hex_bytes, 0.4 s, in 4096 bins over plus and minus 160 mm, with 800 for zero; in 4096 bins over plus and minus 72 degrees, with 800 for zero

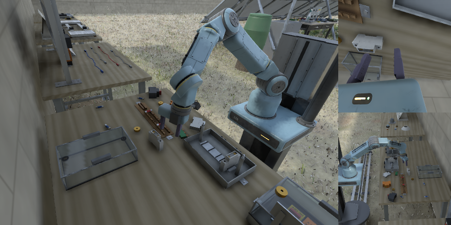R 48 424 504, -8 99 -6, 84 3 -54, 56. Base. Camera 524, 3 56 83, 100 -5 0

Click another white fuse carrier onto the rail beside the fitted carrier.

73356984C7EA8729C0377800800800
